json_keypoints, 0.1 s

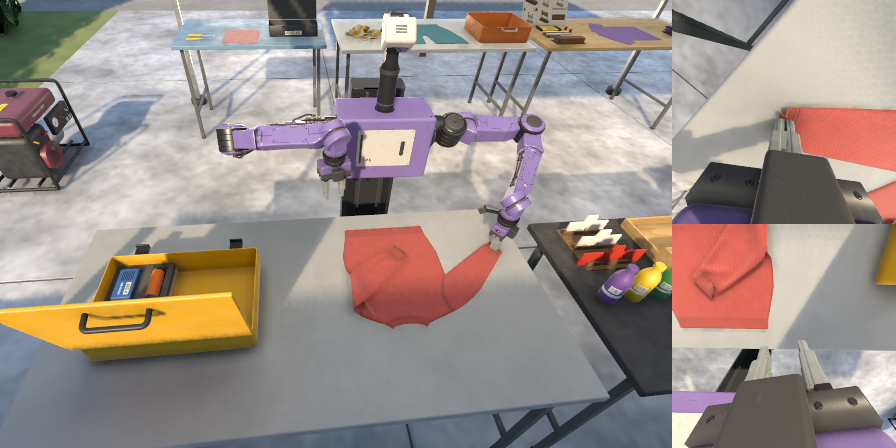R 310 -194 240, 0 1 -100, 23 -97 -1, 40. L 369 397 15, 0 1 -100, 64 -77 0, 2. Base. Camera 1225 -284 999, -71 8 -70, 8 100 3
{"right": {"points": [309.9, -195.1, 359.6, 302.6, -165.3, 239.8, 316.4, -223.6, 239.5]}, "left": {"points": [368.6, 396.5, 134.7, 375.7, 388.9, 14.7, 362.0, 405.5, 14.8]}, "base": [0.0, 0.0, 0.000]}

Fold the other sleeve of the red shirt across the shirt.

{"right": {"points": [310.7, -194.6, 359.6, 303.4, -164.8, 239.7, 317.1, -223.1, 239.4]}, "left": {"points": [370.7, 395.1, 131.6, 378.5, 385.9, 11.6, 363.1, 404.5, 11.6]}}
